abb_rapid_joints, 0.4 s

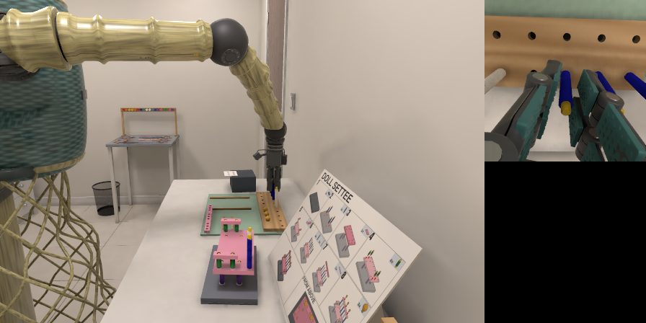R joints 95 0 45 66 -62 -53 82, 846 103 82, 0 0 -100, 47 88 0, 20. Torso joints 822. Base. Camera 412 -1042 493, 25 94 -25, 97 -25 0
MoveAbsJ [95.2,-0.1,44.8,65.8,-61.9,-52.6,81.8], vmax, fine, tool0;
g_MoveTo 20.0;
Set_torso [822.1];
Set_base [0.0,0.0,0.0];

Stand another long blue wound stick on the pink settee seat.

MoveAbsJ [95.2,0.0,44.8,65.7,-61.9,-52.6,81.8], vmax, fine, tool0;
g_MoveTo 5.4;
